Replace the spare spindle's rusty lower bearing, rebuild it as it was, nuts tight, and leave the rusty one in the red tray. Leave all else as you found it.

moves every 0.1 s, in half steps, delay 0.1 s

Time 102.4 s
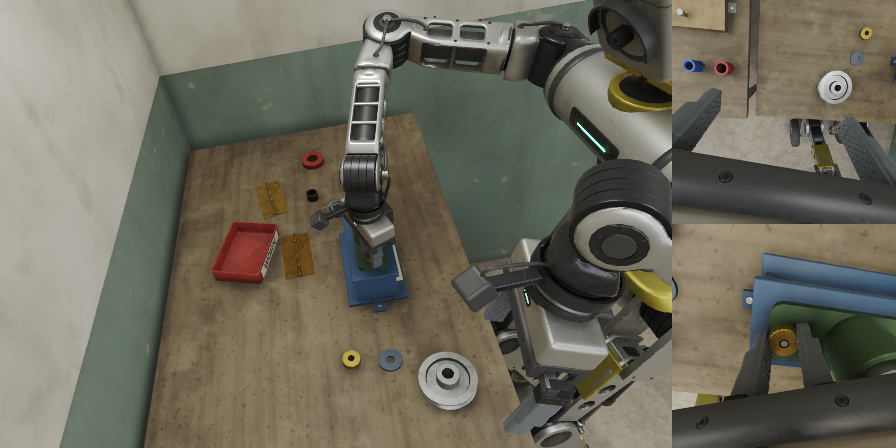C546 R492693413498600504436496577024e509617478 L526623315473596501504500600110e607589290

R500500500501380494500
R500500500501382494500
R500500500501382494500
R500500500500382496500
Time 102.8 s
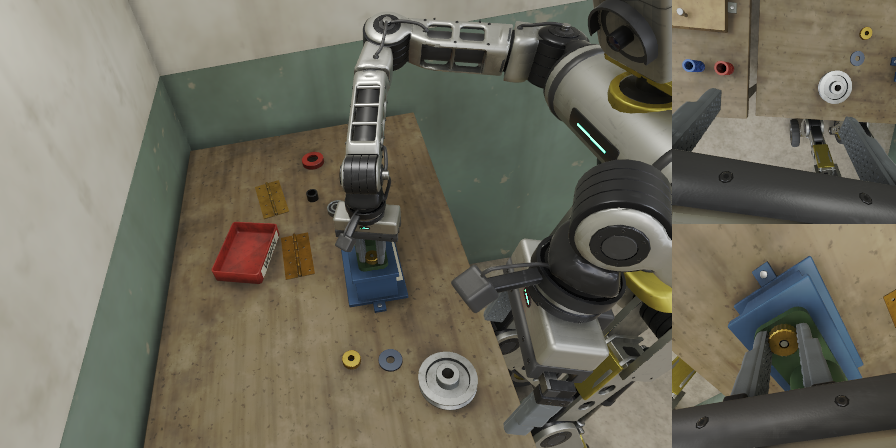C546 R492693413499600503401499511024e509617478 L526623315473596501504500600110e607589290

R500500500500382496500e500500500
R500500500501384494500
R500500500501384494500
R500500500503382495500
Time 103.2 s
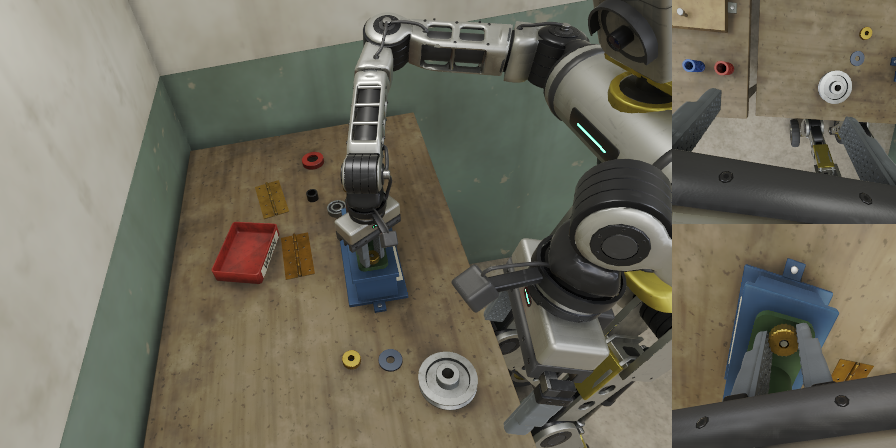C546 R493693413498600503434501425024e509619479 L526623315472596501504500600110e607589290

R500498500503382495500
R500498500504382493500
R499498502504380493500e499500497
R499500502502382492500
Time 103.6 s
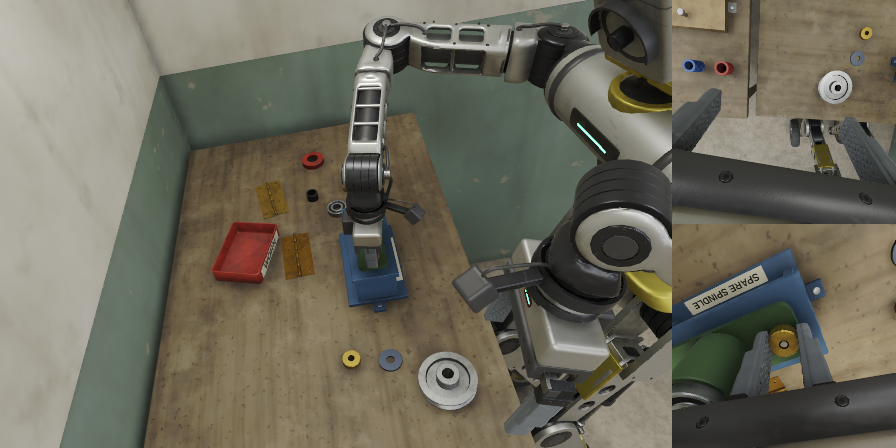C546 R493693413499600503514503401024e509620480 L526623315473596501504500600110e607589290

R498500499502382496500
R498500499502382496500
R498498499500378491500
R500498500500408496500e500498500
